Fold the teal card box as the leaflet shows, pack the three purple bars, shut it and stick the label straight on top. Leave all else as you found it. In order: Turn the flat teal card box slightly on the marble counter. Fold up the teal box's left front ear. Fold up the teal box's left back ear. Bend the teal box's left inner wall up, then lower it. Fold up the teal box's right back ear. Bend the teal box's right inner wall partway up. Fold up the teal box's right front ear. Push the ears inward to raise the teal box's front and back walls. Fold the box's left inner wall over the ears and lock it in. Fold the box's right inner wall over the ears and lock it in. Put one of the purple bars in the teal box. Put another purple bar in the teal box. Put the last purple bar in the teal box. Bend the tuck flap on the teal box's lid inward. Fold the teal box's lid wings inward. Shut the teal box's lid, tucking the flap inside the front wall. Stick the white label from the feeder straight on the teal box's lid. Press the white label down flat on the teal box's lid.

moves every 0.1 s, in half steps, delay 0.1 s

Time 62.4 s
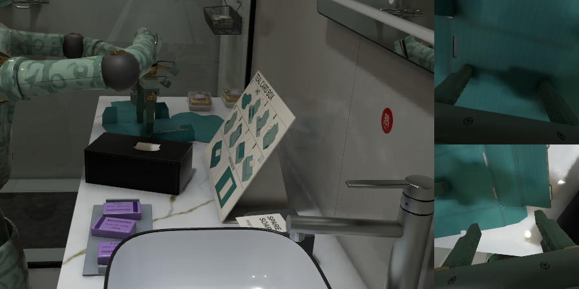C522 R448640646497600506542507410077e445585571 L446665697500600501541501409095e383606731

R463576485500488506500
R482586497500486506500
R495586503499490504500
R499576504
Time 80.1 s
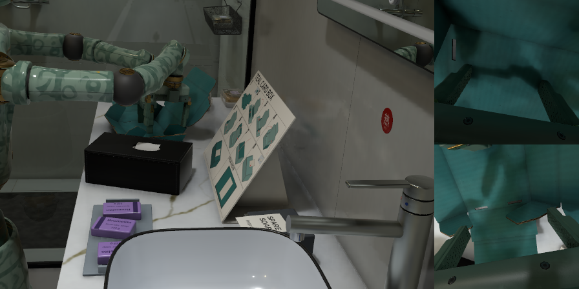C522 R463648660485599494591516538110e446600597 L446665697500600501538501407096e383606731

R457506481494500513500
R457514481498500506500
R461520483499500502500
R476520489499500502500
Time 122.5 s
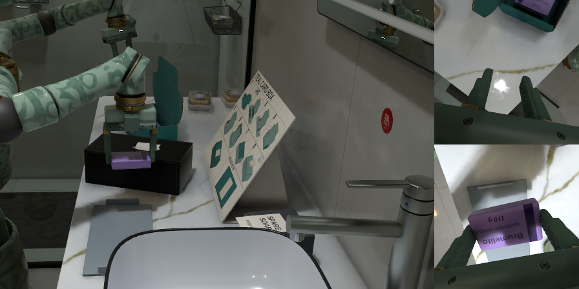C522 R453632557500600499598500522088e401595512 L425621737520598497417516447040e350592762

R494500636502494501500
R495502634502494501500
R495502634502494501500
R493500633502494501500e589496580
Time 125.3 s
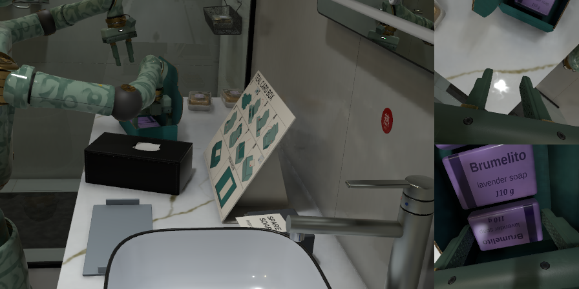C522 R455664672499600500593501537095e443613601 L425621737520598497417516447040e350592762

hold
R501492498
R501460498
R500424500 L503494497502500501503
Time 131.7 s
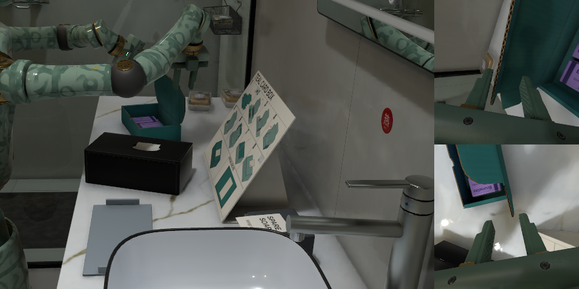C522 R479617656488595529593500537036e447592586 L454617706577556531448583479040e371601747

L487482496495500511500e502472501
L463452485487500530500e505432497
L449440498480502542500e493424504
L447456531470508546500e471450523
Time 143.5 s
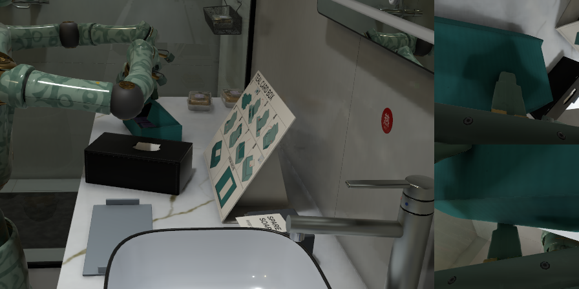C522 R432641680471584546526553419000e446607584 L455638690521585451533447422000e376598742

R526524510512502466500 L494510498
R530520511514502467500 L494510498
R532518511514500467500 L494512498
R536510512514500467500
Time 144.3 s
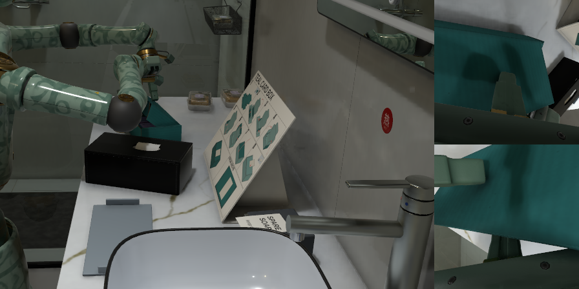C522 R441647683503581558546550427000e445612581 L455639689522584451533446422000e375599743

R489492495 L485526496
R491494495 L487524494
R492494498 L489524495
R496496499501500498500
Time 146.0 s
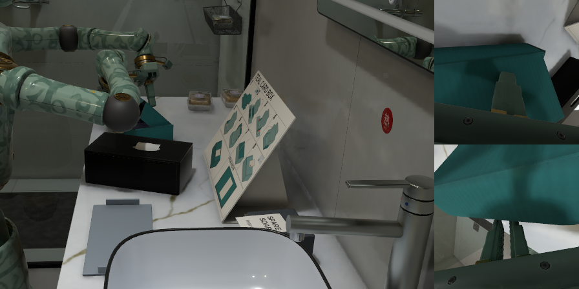C522 R425640669492582556554551433010e445606568 L453643689521585451533447422000e375601743

R540458433488498519540
R562460437488500519521
R573462442490500520517
R581466459491500518500
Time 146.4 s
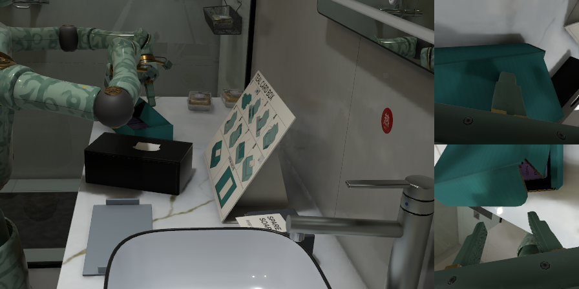C522 R434631655481584550546553429072e442600557 L453643689521585451533447422000e375601743

R582472484492500514500
R578486525493498508500
R569504557
R548532566
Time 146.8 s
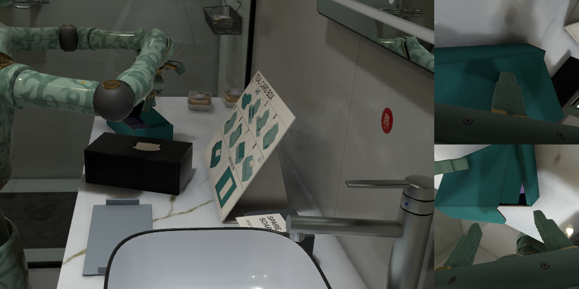C522 R452627655472584546542554427075e445598567 L453643689521585451533447422000e375601743

R526550555501502498500
R510538532
hold
hold
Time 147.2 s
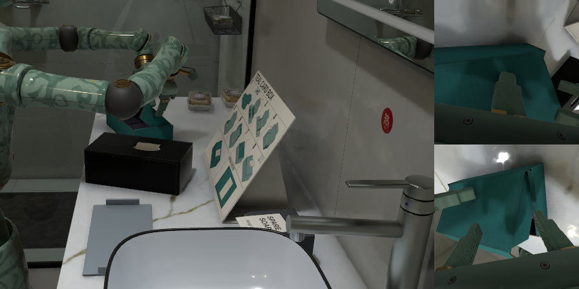C522 R457634665473585546542553427075e446602574 L453643689521585451533447422000e375601743

R498500499
hold
hold
hold
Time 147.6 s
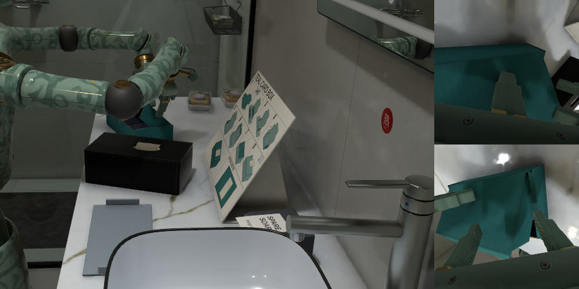C522 R457635665473585546542553426075e446602574 L453643689521585451533447422000e375601743

R500500500
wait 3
R490502499496510505500
R484504497492522512500
R482506497492526514500
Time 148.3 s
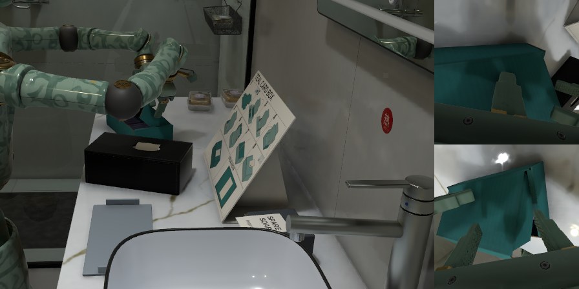C522 R455635665473585546534553422075e446602573 L453643689521585451533447422000e375601743

R480506496492524514500
R479508500495518511500
R482508503496508505500 L496504505502498501511
R489504501 L502494528500492500500
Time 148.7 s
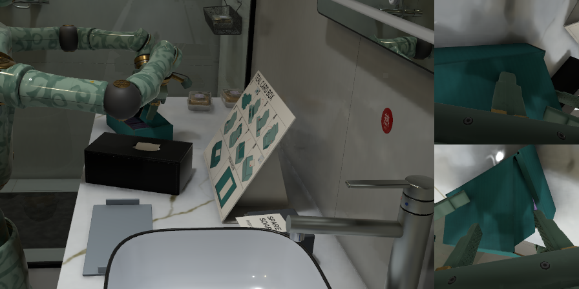C522 R451637665473585545519551416075e446601572 L453643689521585451533447422000e375601744

R496500501500500500500 L505486554502486501528
L500478566499482502500
L485474566499482504528
L456474564498482506500
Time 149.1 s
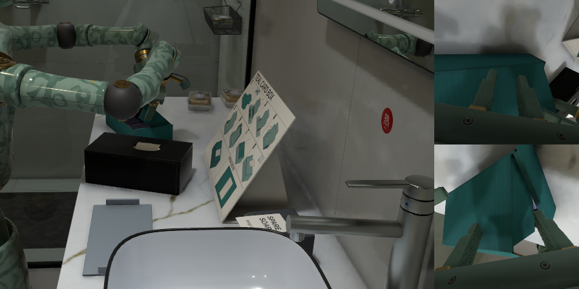C522 R451637665473585546519551416075e446601572 L453639702526585454543447427056e369599749

L431478559496484507519
L421486544495484509500e424484553
L422490523495484511500
L436496492495484511500
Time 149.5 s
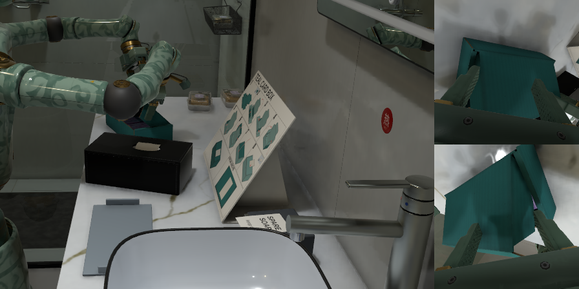C522 R451637665473585546519551416075e446601572 L437636711527585454555447435075e354596760

L451502469495486509500
L465506463496490507500
R498500499 L476510468496494505500
R495500503 L489508474499498502500
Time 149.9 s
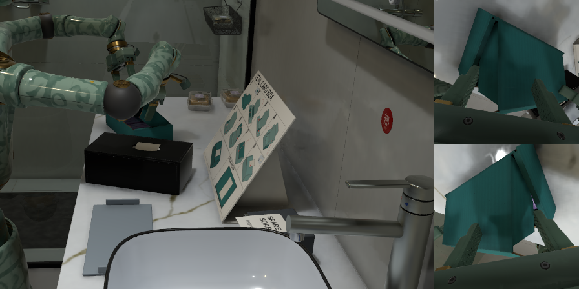C522 R451637665473585546519551416075e446601572 L429637705527585454563449442075e350595762

R494500507501500498500 L498506479
R493500508 L501504482
R492500506 L502504486501500498500
R494500505
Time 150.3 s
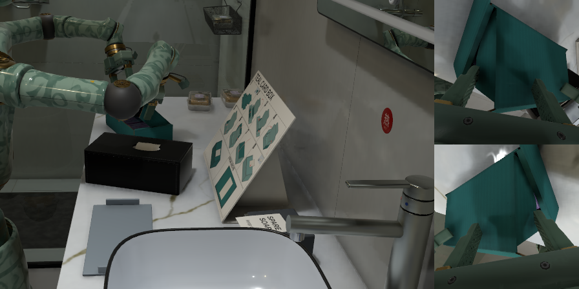C522 R450637666473585546519551416075e446601573 L430638701527585455563449441076e352595762

hold
hold
hold
R498500499503500497500 L499500498501500498500
R496504499504500493500 L497504495504500493500
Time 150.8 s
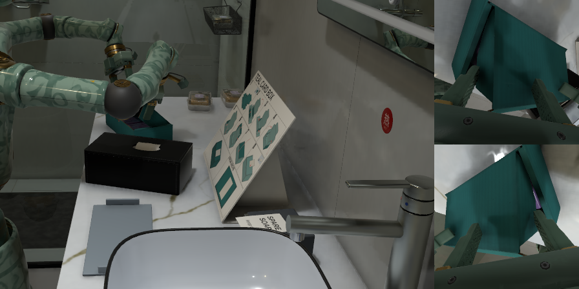C522 R450637667473585546519551416075e446602572 L430638701528585455563449441076e352595762

R495508496507500492500 L495508494505500489500
R495508496507500490500 L495508496505500489500
R495506496507500490500 L494508498505500489500
R495508496507500490500 L494508498505500489500
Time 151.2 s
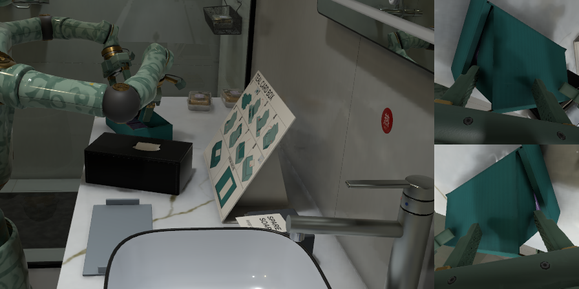C522 R449639666480584550523554419075e445604569 L429640700534584458559446439076e349597763

R495508496505500489500 L494508498507500492500
R495508496505500489500 L494508498507500490500
R495508494507500490500 L494508498505500489500
R497506495507500492500 L494506498505500491500
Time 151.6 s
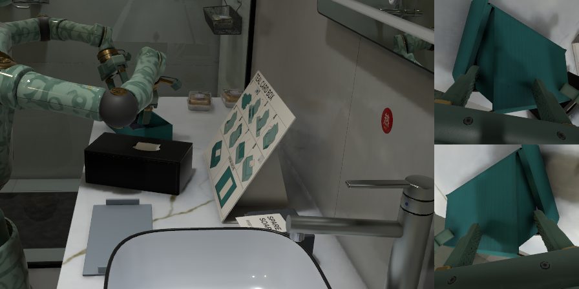C522 R448641665487583554528555421075e444606565 L428642700541583463554445437076e347598764

hold
hold
L500474515501502504494
R498500499 L504450528502504509475
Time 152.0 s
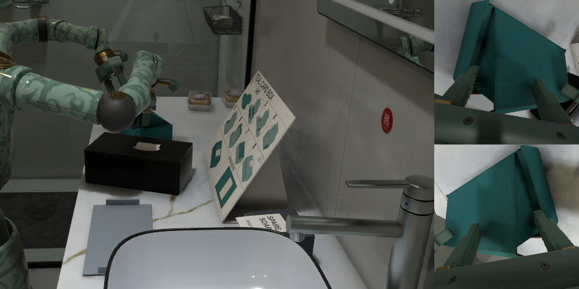C522 R448642665489583555529556422075e444606564 L427642700543583464553445436075e346597764

L514442525502508509500
L525450507500514506468
L535474481496516505500
L542494456495518503487
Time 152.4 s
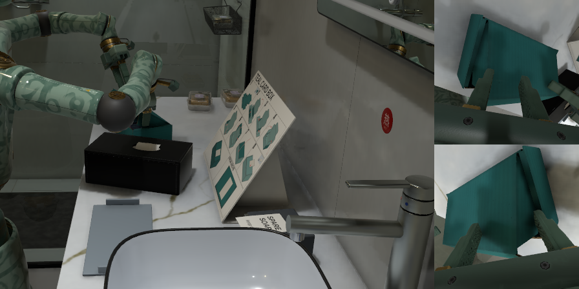C522 R448641665489582556529556423075e444606564 L432631704535585461551448431019e352592761

L541510443495516503500
L534516441498512501493
L526520445499508502500
L521522450500506500500
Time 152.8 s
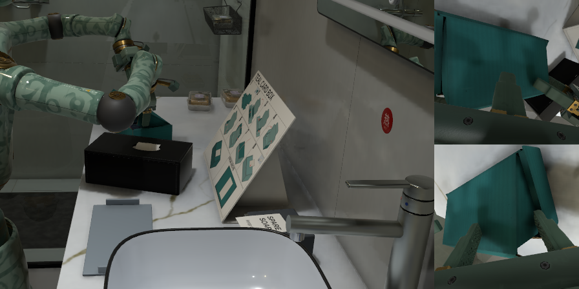C522 R448642665489582555529556423075e444606564 L440634692528585455544447428000e364594754

L511522462
L501518475
R498500501 L497510489500500500500
R498494499498500499494
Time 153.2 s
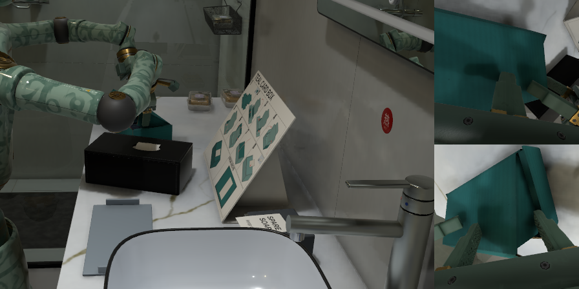C522 R448642665489583555529556422075e444606564 L442638685527585455543447427000e367596751

R501464490496498501500
R501434482493494502477
R485428479491490504500
R461442485492486506470
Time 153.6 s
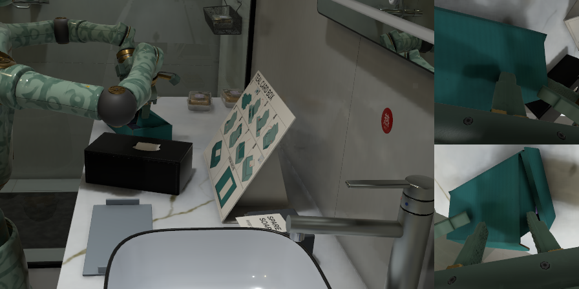C522 R448633662487585552531553421049e445599564 L442638685527585455543447427000e367596751

R433474495491482508500
R409500505493482510487
R397522516497484512500
R404538524499486512495
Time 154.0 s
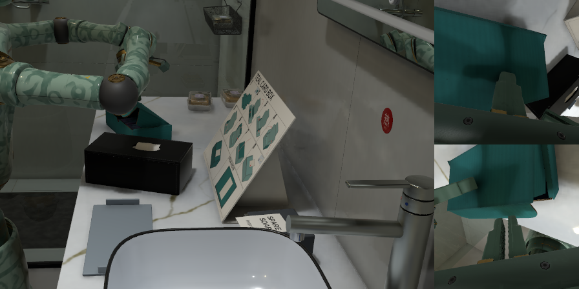C522 R432629662475586545538551423005e446597568 L442638685527585455543447427000e367596751

R424556539499488512500
R449562546497494512500
R475542530498498508500
R491514510
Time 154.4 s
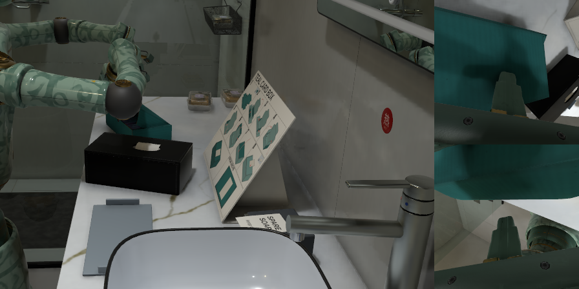C522 R418641670465584541538552424000e446604577 L442638685527585455543447427000e367596751

L499502498500500500500
hold
hold
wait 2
R502500499
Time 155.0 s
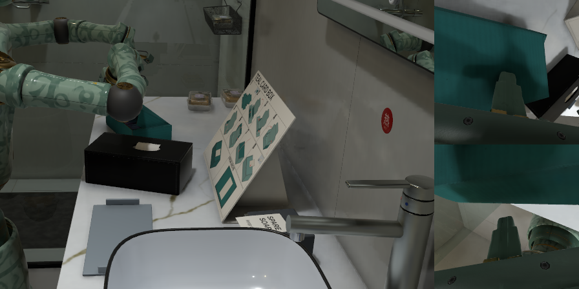C522 R417641671465584541538553424000e446604577 L442638685527585455543447427000e367596751

L500500500
hold
R498498499
hold
R505502504
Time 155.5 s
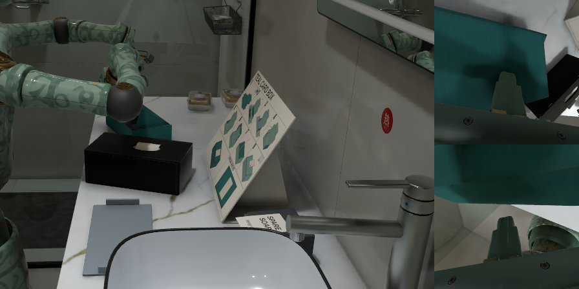C522 R418641670465584541538553424000e446604577 L442638685527585455543447427000e367596751

R518508511501502496500 L498502499
R525514515505502489500 L498504499
R527522516512502479500
R527522516519500470500e496530491 L500504500
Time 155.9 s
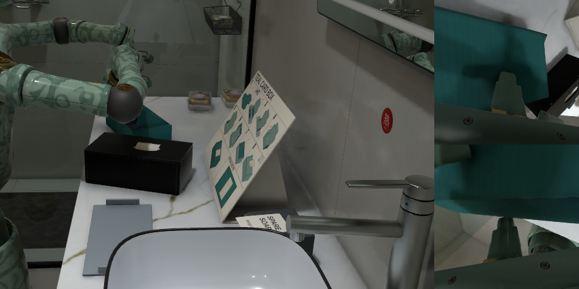C522 R422645673472585545542553426000e446607578 L442638685527585454543447427000e367597751

R529516517520500466500 L500506500e500496500
R532506518520502468500
R534498520517502471500
R525496514512500479500 L497512497
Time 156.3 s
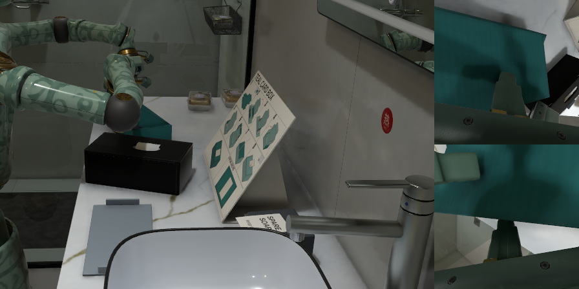C522 R429647677492582557554551433000e445611576 L442638685527585454543447427000e367596751

R509492505 L497518497500502500500
R497494497 L495520496
R493496496 L495518496500502500500
R492500493 L494518498
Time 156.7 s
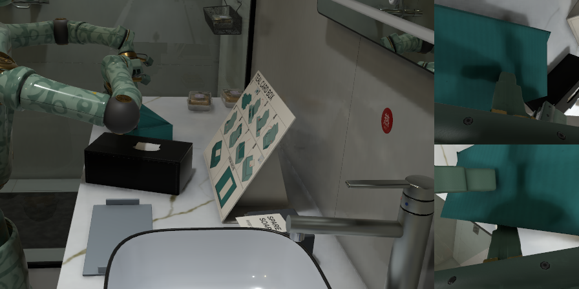C522 R429646677495581559556551435000e445611575 L441641684527584454542446427000e367598751

R492500493 L494518498
R493502496 L494516498
hold
L498504499
